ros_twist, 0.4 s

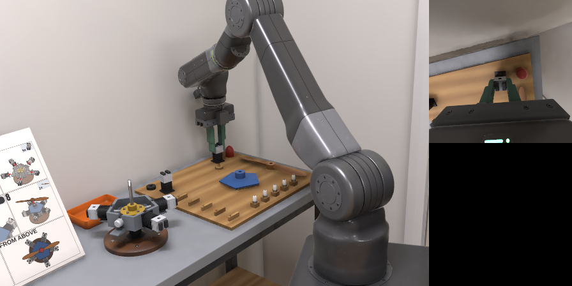R 491 -449 878, 0 0 -100, -54 -84 0, 25. Base. Camera -26 988 1424, 32 -89 -33, -94 -32 -6

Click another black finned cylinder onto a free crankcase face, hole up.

twist: {linear: {x: -0.041, y: 0.102, z: 0.066}, angular: {x: 0.00, y: 0.01, z: 0.48}}
gripper: {position: 0.000}
cmd_vel: {linear: {x: 0.000, y: 0.000}, angular: {z: 0.000}}
